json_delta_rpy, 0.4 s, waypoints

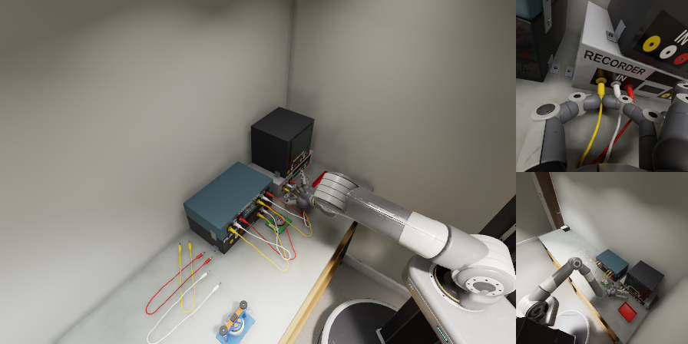R 323 -676 42, 38 -81 -44, -76 -54 35, 0, tips 0 -14 158, 30 120 161, 0 9 161, -30 118 163. Base. Camera 671 211 1017, -15 -73 -67, -98 20 -1

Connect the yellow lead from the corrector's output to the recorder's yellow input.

{"arm": {"position": {"x": 4.7, "y": -2.8, "z": 1.4}, "thumb": {"thumb_x": 0.0, "thumb_y": 5.0, "thumb_z": -3.0}, "index": {"index_x": 0.0, "index_y": -7.2, "index_z": 5.3}, "middle": {"middle_x": 0.0, "middle_y": -11.1, "middle_z": -6.1}, "ring": {"ring_x": 0.0, "ring_y": -4.8, "ring_z": 3.5}}}
